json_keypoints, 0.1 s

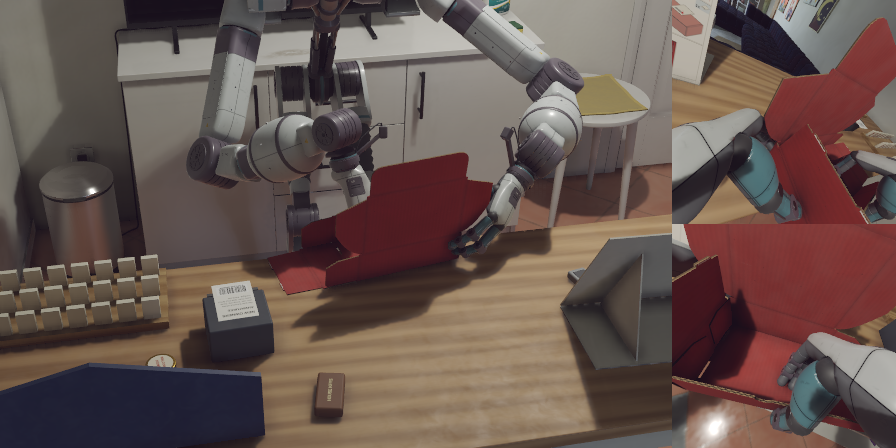R 713 -33 807, -25 20 -95, 97 1 -26, 38, tips 20 20 153, 29 77 155, 6 80 151. L 776 136 845, -22 -84 -50, -96 11 25, 93, tips 18 -2 154, 30 -116 155, 6 -114 155. Base. Camera 2344 -413 1902, -83 15 -54, 18 98 0
{"right": {"points": [743.4, -57.7, 920.2, 685.1, -33.5, 814.1, 741.3, -33.1, 799.2], "thumb": [19.6, 20.1, 153.2], "index": [29.5, 77.4, 154.7], "middle": [6.2, 79.9, 151.4]}, "left": {"points": [802.8, 235.9, 905.4, 721.7, 141.9, 858.9, 830.4, 129.5, 831.3], "thumb": [17.9, -2.0, 153.6], "index": [29.7, -116.0, 154.6], "middle": [6.0, -114.4, 154.7]}, "base": [0.0, 0.0, 0.000]}

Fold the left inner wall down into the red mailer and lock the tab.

{"right": {"points": [745.2, -57.7, 914.5, 685.2, -33.2, 809.4, 741.2, -33.0, 793.6], "thumb": [21.6, 23.8, 153.1], "index": [29.5, 77.8, 154.8], "middle": [6.3, 85.6, 154.3]}, "left": {"points": [806.6, 235.8, 906.6, 730.9, 131.5, 877.1, 832.2, 130.0, 831.6], "thumb": [21.2, -2.4, 153.6], "index": [29.7, -114.1, 154.4], "middle": [6.0, -112.5, 154.7]}, "base": [-0.2, 0.0, 0.000]}
